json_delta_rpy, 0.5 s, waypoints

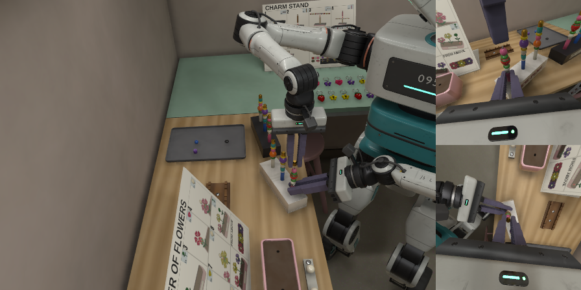R 397 -207 177, 0 0 -100, 63 -77 0, 13. L 395 -207 65, 37 -80 -48, -91 -42 0, 11. Base. Camera 1020 138 864, -53 -54 -66, -66 75 -9

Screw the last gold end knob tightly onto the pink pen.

{"right": {"position": {"x": -0.4, "y": -0.1, "z": -15.2}, "grip": 0.05}, "left": {"position": {"x": 0.1, "y": 0.1, "z": 0.0}, "rotation": {"roll": 0.0, "pitch": 0.1, "yaw": 0.0}, "grip": 0.07}, "base": {"forward": 0.3, "left": 0.0, "turn_left": 0.0}}
